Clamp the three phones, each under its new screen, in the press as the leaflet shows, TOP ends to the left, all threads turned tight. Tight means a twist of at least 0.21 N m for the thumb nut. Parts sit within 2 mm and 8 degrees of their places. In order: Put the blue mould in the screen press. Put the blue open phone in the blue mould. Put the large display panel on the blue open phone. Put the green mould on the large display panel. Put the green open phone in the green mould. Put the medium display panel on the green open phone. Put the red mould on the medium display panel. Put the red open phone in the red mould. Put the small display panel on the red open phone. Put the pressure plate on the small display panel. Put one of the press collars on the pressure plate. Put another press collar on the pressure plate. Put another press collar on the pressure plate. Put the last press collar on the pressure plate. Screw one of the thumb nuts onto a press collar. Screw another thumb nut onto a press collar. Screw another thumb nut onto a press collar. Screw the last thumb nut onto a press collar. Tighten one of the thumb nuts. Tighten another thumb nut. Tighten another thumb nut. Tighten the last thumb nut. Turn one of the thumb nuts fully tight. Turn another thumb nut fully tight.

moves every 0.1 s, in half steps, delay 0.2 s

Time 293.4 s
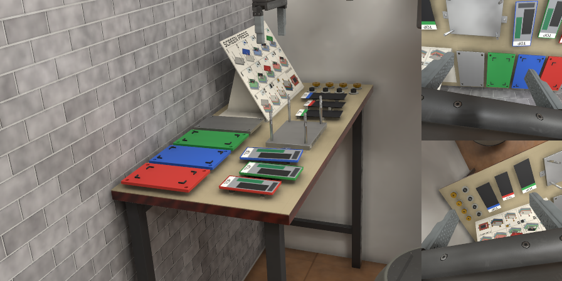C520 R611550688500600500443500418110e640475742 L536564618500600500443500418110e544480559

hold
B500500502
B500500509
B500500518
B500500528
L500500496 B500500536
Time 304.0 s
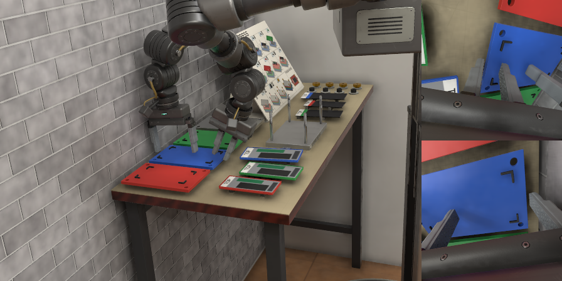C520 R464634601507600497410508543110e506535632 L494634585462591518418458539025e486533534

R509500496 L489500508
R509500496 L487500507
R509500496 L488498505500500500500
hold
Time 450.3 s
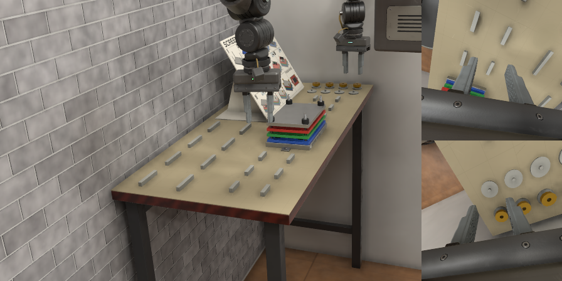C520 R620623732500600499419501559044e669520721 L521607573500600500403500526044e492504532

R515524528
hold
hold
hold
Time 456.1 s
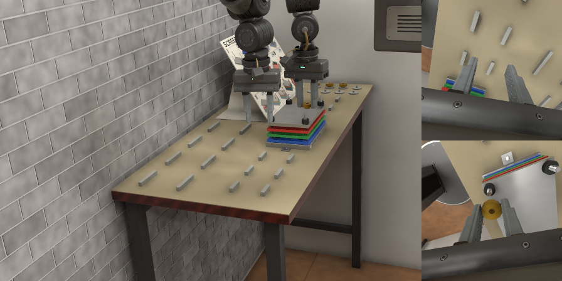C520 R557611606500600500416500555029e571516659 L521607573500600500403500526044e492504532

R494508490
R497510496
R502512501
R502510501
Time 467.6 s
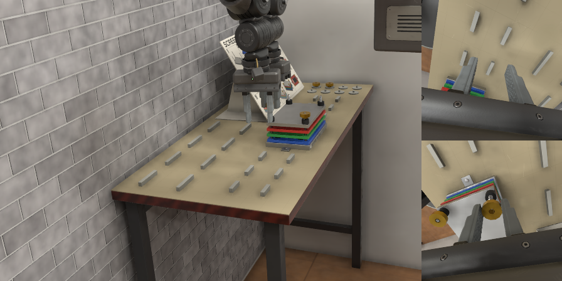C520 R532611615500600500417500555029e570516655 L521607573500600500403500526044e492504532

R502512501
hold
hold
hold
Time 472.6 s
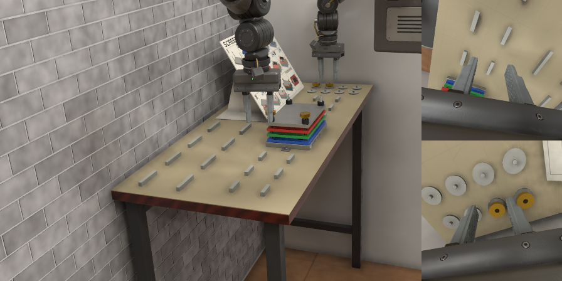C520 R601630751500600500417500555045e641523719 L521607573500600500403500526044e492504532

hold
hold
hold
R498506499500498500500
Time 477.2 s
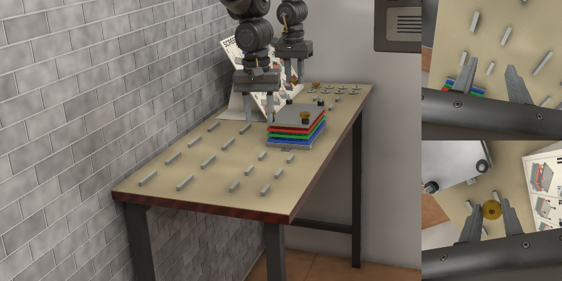C520 R555609661500600500416500555029e598510698 L521607573500600500403500526044e492504532

hold
hold
hold
hold
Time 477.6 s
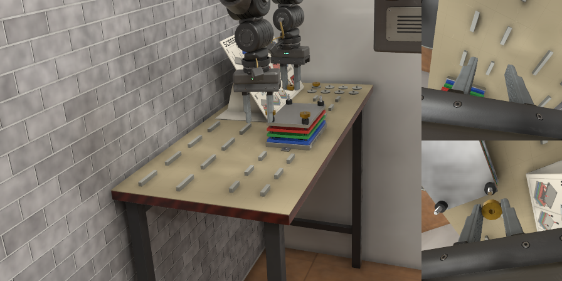C520 R553611656500600500416500555029e592513692 L521607573500600500403500526044e492504532

R495502493
R489504487
R486504484
R488504485
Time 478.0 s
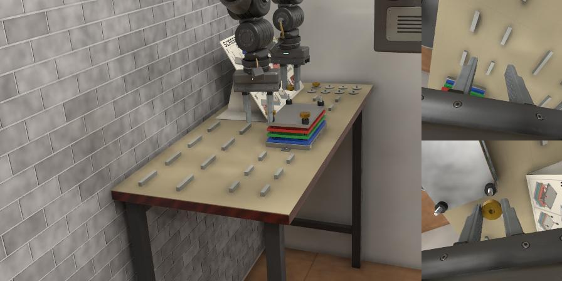C520 R552611655500600500416500555029e592513692 L521607573500600500403500526044e492504532

R494508490
R499510497
R502512501
R502512501
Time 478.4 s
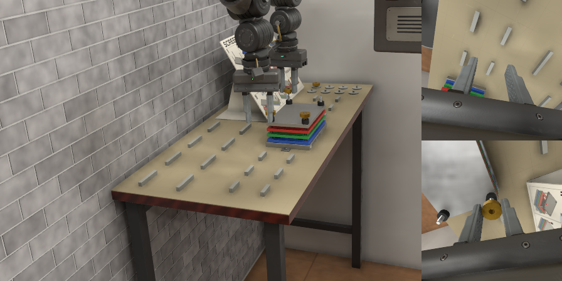C520 R550612652500600500416500555029e589514689 L521607573500600500403500526044e492504532

R500508500
hold
hold
hold
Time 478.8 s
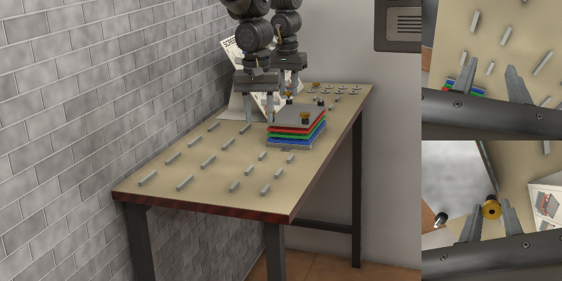C520 R550614652500600500416500555029e589516689 L521607573500600500403500526044e492504532

R502506501
R502512501
R502514501
R502510501
R502506501
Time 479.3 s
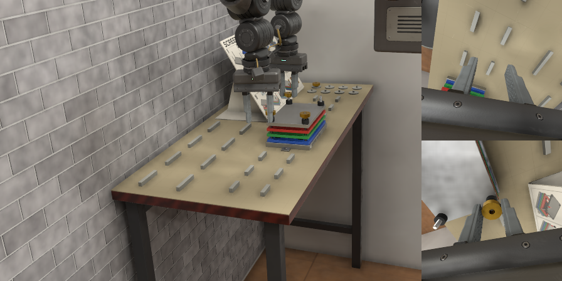C520 R550616652500600500416500555029e589517689 L521607573500600500403500526044e492504532

hold
hold
R500500500
hold
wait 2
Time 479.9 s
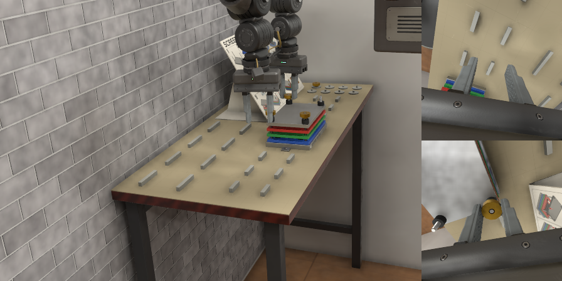C520 R550617652500600500416500555029e589517689 L521607573500600500403500526044e492504532

R500500500500500500513
hold
hold
hold
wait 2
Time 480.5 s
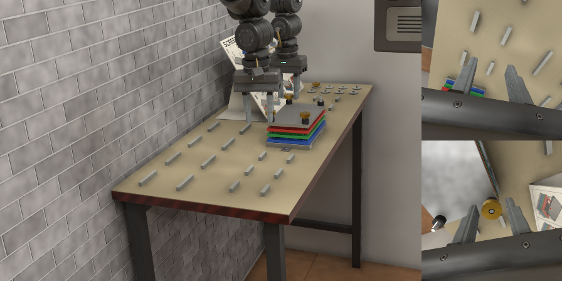C520 R550617652500600500416500555042e589517688 L521607573500600500403500526044e492504532

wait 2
R502476501500500500503
R504456509
R516456542
R531472579
R543488608
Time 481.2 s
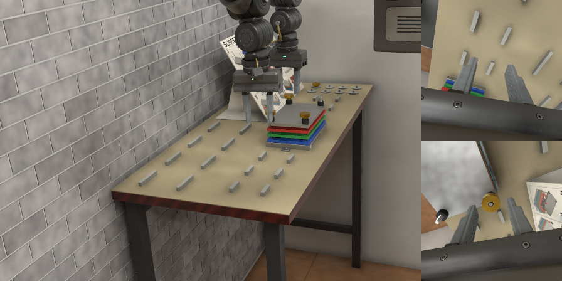C520 R551611654500600500416500555045e589514689 L521607573500600500403500526044e492504532

R547498622
R548504624
R546504623
R548502624
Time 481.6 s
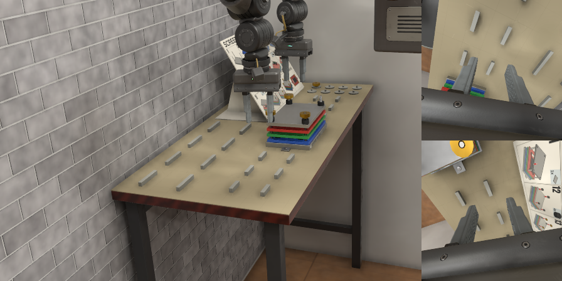C520 R559609676500600500416500555045e603511702 L521607574500600500403500526044e492504532

R547502622e571492537
R548504623e564492529
R546506623
R546510623500502500500
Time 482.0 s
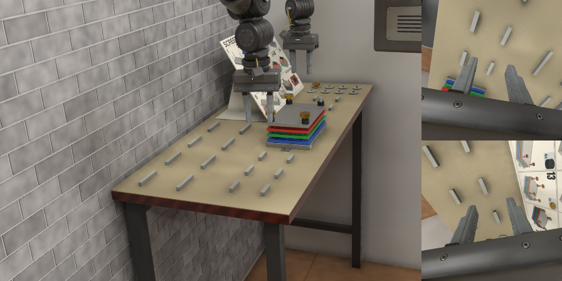C520 R569609702500600500416500554045e619510712 L521607573500600500403500526044e492504532

R542514617
R543526611
R540536605
R537546596
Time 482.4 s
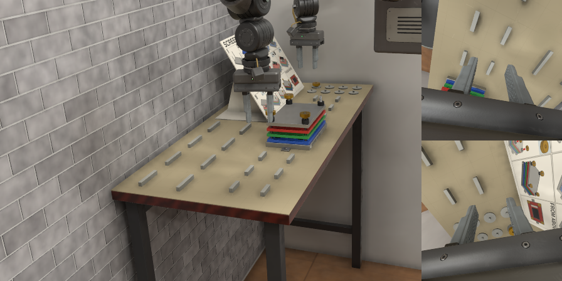C520 R578612727500600499417500555045e629511716 L521607573500600500403500526044e492504532

R536554591
R532560585
R529560578
R522554566
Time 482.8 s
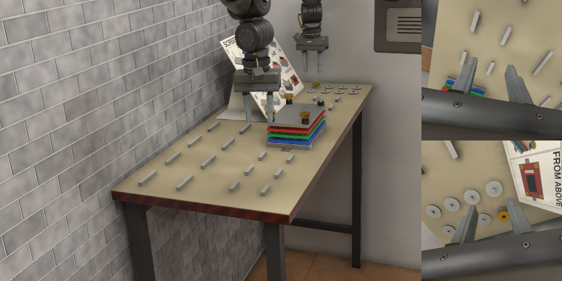C520 R586622748500600499417501555045e630519716 L521607573500600500403500526044e492504532

R515542549
R509524525
R504508509
hold
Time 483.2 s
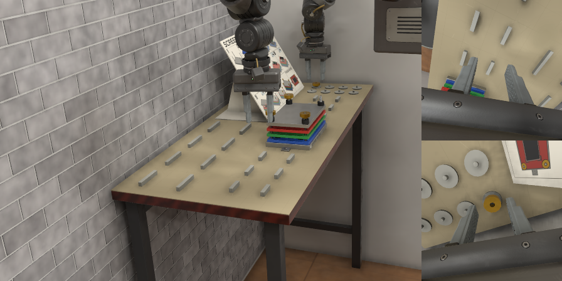C520 R591632760500600499417500555045e623532712 L521607573500600500403500526044e492504532

hold
hold
R500506500
R501514498
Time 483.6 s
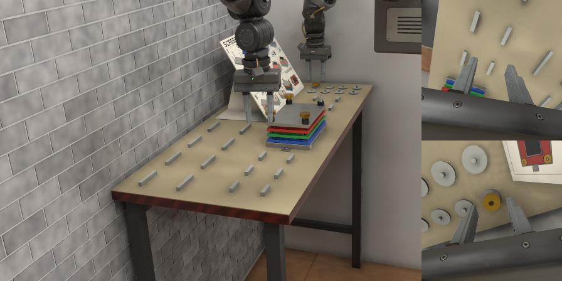C520 R591633761500600500417500555045e622534712 L521607573500600500403500526044e492504532

R502518496
R499518497
R498518499
R500518500
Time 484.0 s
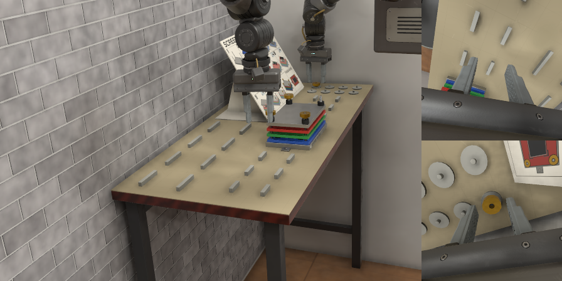C520 R591635760500600500417500555045e622536711 L521607573500600500403500526044e492504532

R500512500
hold
hold
R500498500500500500480
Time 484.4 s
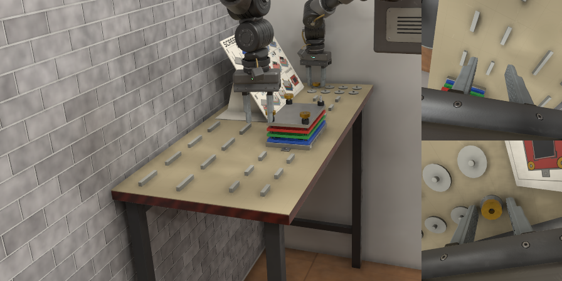C520 R591638760500600500417500555045e620539710 L521607573500600500403500526044e492504532

hold
hold
hold
hold
hold
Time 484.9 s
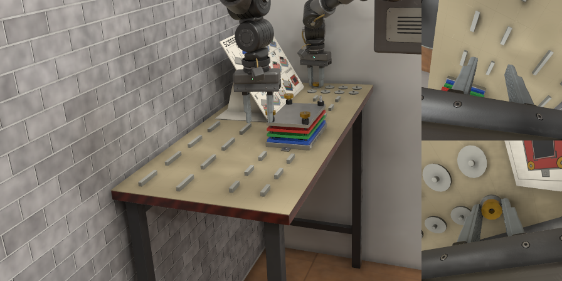C520 R591638760500600500417500555029e620539710 L521607573500600500403500526044e492504532

R501500498500500500495
hold
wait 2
R500478500
R499452493
